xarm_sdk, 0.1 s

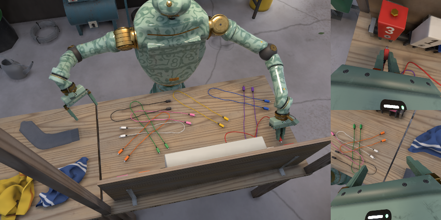R 340 -490 264, 42 30 -86, 58 -82 0, 110. L 600 495 84, 58 1 -82, 2 -100 0, 13. Base. Camera 1003 -201 1320, -49 8 -87, 19 98 -1
right.set_servo_cartesian([340.2, -490.2, 263.8, -180.0, -31.0, 35.3])
right.set_gripper_position(850)
left.set_servo_cartesian([600.4, 495.0, 84.0, 179.8, -35.4, 1.2])
left.set_gripper_position(98)
base.move(0.0, 0.0, 0.0)

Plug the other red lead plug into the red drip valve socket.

right.set_servo_cartesian([340.6, -490.6, 263.5, -180.0, -31.0, 35.3])
left.set_servo_cartesian([615.3, 499.1, 84.9, 179.8, -35.3, 1.2])
left.set_gripper_position(3)
base.move(0.1, 0.0, 0.0)
